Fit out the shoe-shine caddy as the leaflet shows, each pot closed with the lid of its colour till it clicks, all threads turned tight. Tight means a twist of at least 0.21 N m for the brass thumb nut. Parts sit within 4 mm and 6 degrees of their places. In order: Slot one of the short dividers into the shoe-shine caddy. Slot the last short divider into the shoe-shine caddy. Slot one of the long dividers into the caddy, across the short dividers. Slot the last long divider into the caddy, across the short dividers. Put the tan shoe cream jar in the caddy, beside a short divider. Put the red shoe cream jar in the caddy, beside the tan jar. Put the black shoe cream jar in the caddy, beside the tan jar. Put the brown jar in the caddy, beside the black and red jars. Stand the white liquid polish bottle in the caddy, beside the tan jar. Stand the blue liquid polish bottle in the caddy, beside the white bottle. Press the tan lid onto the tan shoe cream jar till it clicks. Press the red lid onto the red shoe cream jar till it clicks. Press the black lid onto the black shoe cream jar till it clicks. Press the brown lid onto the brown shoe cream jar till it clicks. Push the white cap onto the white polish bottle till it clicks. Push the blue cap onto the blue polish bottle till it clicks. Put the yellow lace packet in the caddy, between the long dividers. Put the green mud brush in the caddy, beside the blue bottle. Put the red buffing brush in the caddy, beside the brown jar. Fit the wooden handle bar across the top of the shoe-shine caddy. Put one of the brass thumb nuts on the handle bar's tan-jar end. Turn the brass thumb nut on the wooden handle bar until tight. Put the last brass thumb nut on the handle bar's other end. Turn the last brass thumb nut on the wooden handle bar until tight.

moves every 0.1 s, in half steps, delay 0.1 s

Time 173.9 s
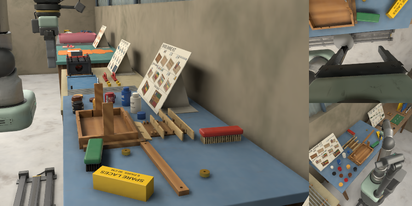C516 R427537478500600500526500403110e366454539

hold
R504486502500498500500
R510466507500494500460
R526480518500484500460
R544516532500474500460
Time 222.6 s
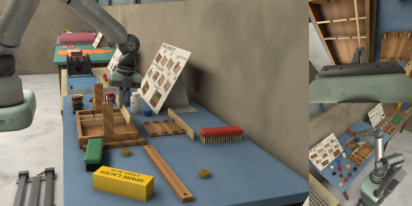C516 R468588535486599496596514526004e407476522

R462518499
R486522498
R496516501
R500508500
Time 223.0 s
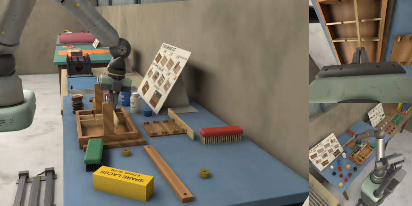C516 R460592535483598496595517526004e404473522

hold
hold
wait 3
R501508502498500501500
R501514502
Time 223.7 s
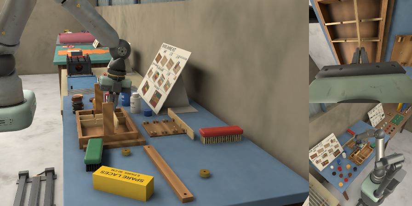C516 R460592535483598496595517526004e405474522

R501512502
R498508501
R498508501
R500508500
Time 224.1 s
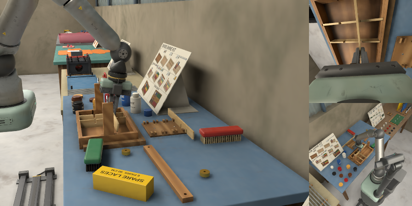C516 R460595535483598495595518526004e406475522

R502506499500502500500
R503504500
R503504500
R504504499
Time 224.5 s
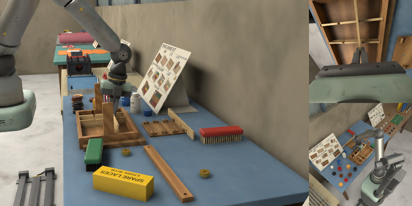C516 R460596535483598495595518525004e407476522

R504506499504498495500
R500506500503500488500
R498504501504500482500
R497504500506500481500
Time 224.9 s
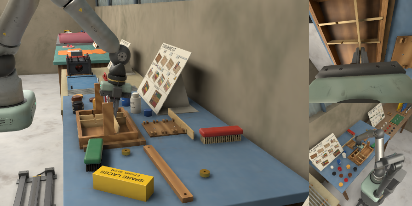C516 R461597535487599496596514525004e406475521

R497502500504500485500
R497502500503500490500
hold
R499502498500500497500
